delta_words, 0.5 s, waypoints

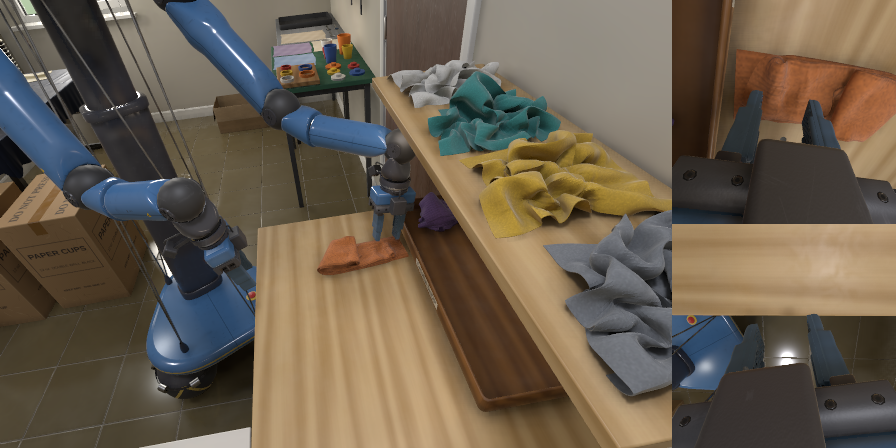R -235 564 518, 25 97 9, 31 0 -95, 44. L 77 609 670, -14 98 -15, -96 -17 -24, 41. Base. Camera 668, -5 65 76, 100 8 0

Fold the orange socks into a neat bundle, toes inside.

R right 0 close 1 L right 9 down 1 away 1 tipaway 2 tipright 4 B500500500
